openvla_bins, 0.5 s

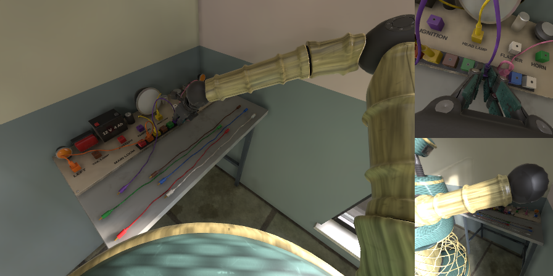R -129 -89 785, -44 27 86, 67 -54 51, 11. Base. Camera 566, 0 -68 -73

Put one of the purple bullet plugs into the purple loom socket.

128 128 128 128 128 128 53 128 128 128
